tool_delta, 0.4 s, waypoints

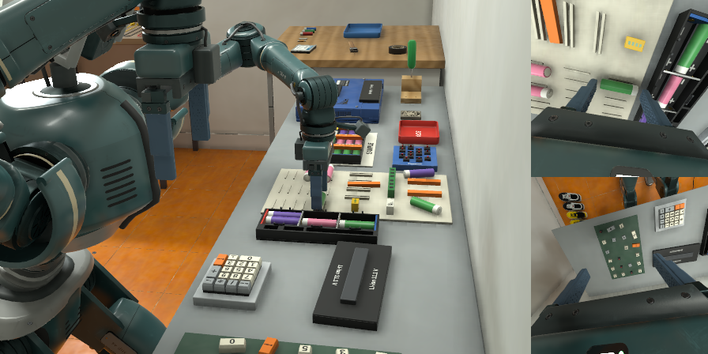R -101 250 680, 0 100 0, 22 0 98, 110. L 85 543 1180, 1 100 0, -20 1 -98, 75. Base. Camera 577, -2 39 92, 100 4 0

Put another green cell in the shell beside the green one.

L500500503499500500480 B500500500
